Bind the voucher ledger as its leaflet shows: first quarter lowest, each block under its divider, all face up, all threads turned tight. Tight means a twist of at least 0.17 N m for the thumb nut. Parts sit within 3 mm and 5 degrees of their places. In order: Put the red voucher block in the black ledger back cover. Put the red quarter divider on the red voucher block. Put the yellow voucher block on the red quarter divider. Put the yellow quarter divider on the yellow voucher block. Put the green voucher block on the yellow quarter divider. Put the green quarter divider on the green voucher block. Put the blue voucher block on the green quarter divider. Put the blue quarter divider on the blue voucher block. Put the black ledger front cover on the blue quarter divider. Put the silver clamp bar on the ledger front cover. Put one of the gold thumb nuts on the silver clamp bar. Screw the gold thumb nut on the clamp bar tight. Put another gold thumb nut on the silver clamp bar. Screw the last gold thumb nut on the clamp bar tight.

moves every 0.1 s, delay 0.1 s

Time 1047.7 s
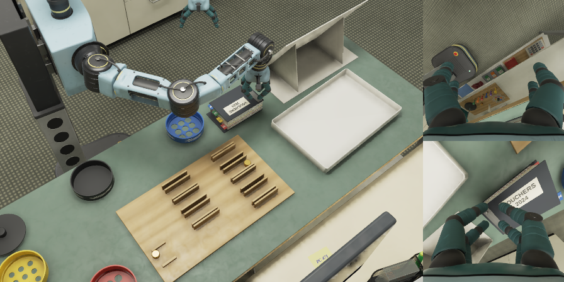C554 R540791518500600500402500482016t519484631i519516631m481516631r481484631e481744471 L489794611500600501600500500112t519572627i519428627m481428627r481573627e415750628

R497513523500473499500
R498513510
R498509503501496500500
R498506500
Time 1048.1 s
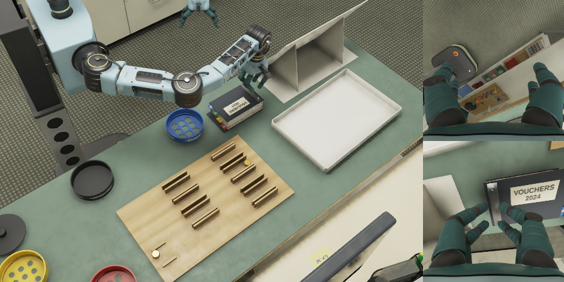C554 R539795526500600499412500452016t519484631i519516631m481516631r481484631e482745475 L489794611500600501600500500112t519572627i519428627m481428627r481573627e415750628

R498504500
hold
R499500500
hold
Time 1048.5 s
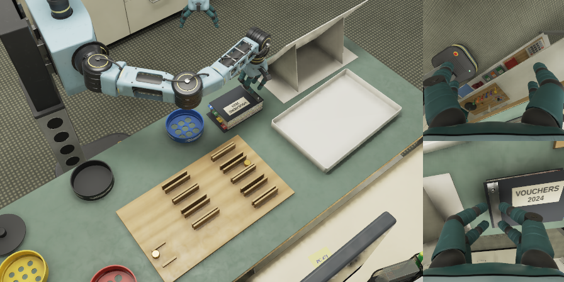C554 R539796526500600500412500452016t519484631i519516631m481516631r481484631e482746475 L489794611500600501600500500112t519572627i519428627m481428627r481573627e415750628

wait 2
R497491496500502500500t500487500i500513500m500513500r500487500
R494486489500506500500t500475500i500525500m500525500r500475500
R487487469500519500500t500466500i500535500m500534500r500466500
R480494449500531500500t500473500i500529500m500529500r500471500
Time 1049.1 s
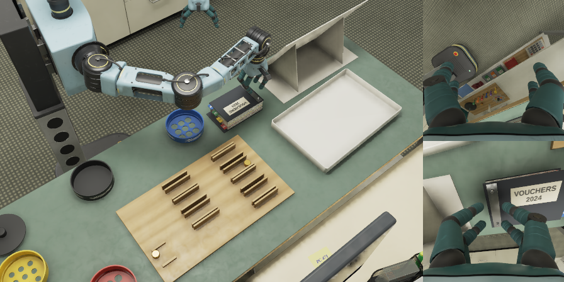C554 R538793522500600500409500459060t519460631i519537632m481537632r481463632e481745471 L489794611499600501600501500112t519572627i519428627m481428627r481573627e415750628

R475500433500540500500
R473502427500544500500
R472502426500545501500
R472502426500546501500
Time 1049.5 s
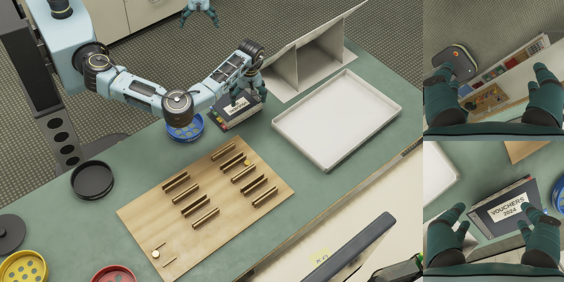C554 R530794499502600500400502506093t519445631i519555631m481555631r481445631e471745449 L489794611499600501600501500112t519572627i519428627m481428627r481573627e415750628

R472502426500545502500
R472502426500545502500
R472503426500545502500
R473506429499544501500
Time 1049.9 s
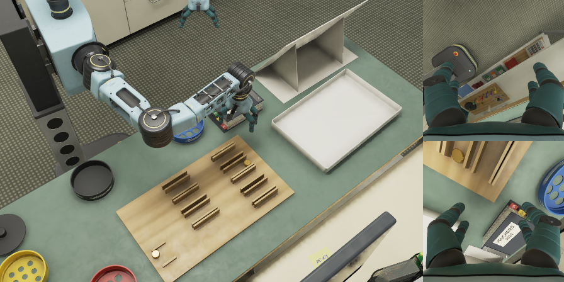C554 R521795477501600500413501550094t519445631i519555631m481555631r481445631e455741433 L489794611499600501600501500112t519572627i519428627m481428627r481573627e415750628

R479515444499534501500
R486524464499523501500
R492527482
R496523493
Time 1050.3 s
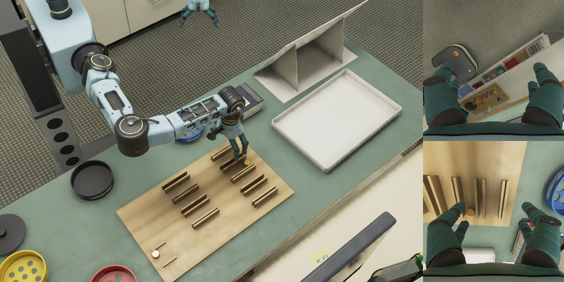C554 R514802459500600500439500579094t519445631i519555631m481555631r481445631e446737427 L489794611500600501600500500112t519572627i519428627m481428627r481573627e415750627

R498515498500501500500
R498508500
hold
hold
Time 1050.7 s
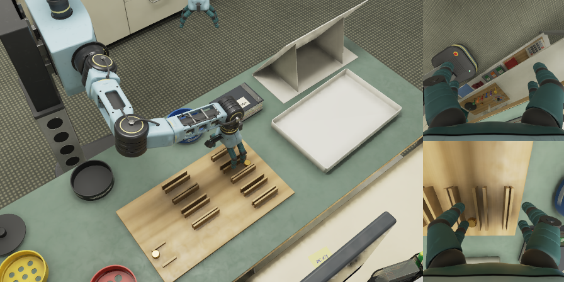C554 R514806459500600500440500580094t519445631i519555631m481555631r481445631e445738427 L489794611500600501600500500112t519572627i519428627m481428627r481573627e415750628

hold
R498504500
R498509500
R498515500
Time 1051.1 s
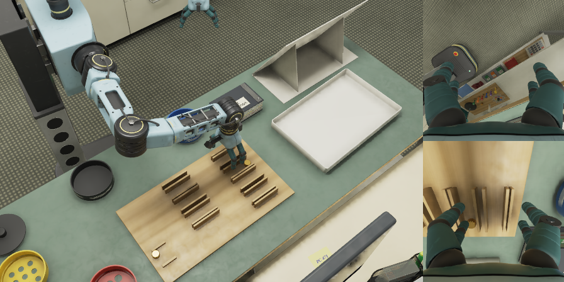C554 R514808459500600500440500580094t519445631i519555631m481555631r481445631e446738427 L489794611500600501600500500112t519572627i519428627m481428627r481573627e415750627

R498519500
R498518500
R498515501
R501508503
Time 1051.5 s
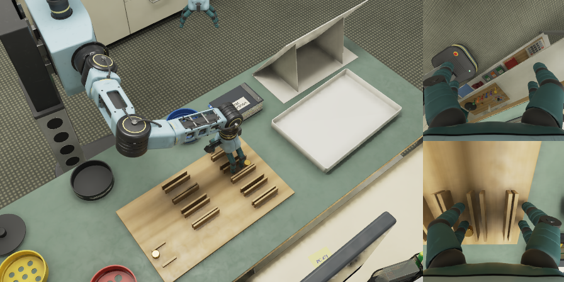C554 R514814459500600500440500580094t519445631i519555631m481555631r481445631e447738427 L489794611500600501600500500112t519572627i519428627m481428627r481573627e415750627

R504504505
R508500507
R511499509
R512499511
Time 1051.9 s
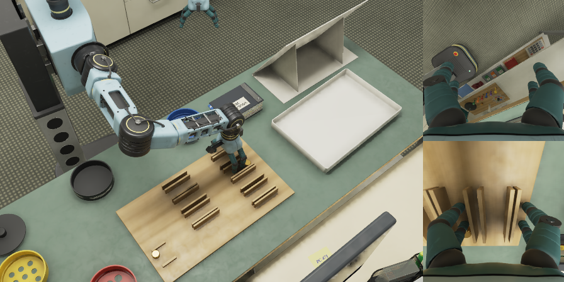C554 R516815460500600500440500580094t519445631i519555631m481555631r481445631e449740429 L489794611500600501600500500112t519572627i519428627m481428627r481573627e415750628

R512499511
R510499510
R508498508
R504493505
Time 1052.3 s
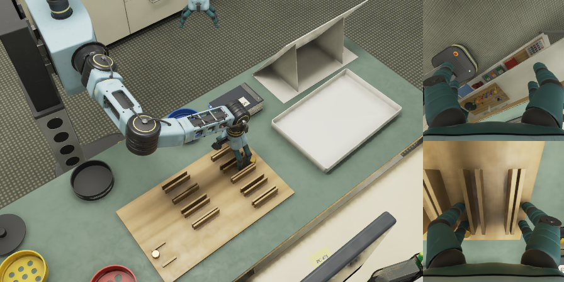C554 R520815464499600500440500580094t519445631i519555631m481555631r481445631e453742431 L489794611500600501600500500112t519572627i519428627m481428627r481573627e415750628

R501487501
R498479499
R498475498
R509480498
